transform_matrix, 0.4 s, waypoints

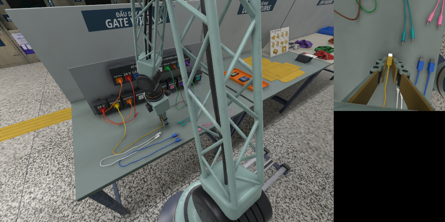R 504 -64 26, 1 -21 -98, -100 -6 0, 15. Base. Head -29 44. Camera 51 170 630, 62 -35 -70, -48 -88 0
matrix: 0.063 -0.998 0.009 0.504 -0.976 -0.063 -0.207 -0.064 0.207 0.004 -0.978 0.026; gripper: 0.015
base: 0.000 0.000 0.000
head: -0.505 0.776

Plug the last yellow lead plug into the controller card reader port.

matrix: 0.435 -0.896 0.094 0.516 -0.876 -0.445 -0.187 -0.064 0.210 -0.001 -0.978 0.143; gripper: 0.000
base: 0.000 0.000 -0.001
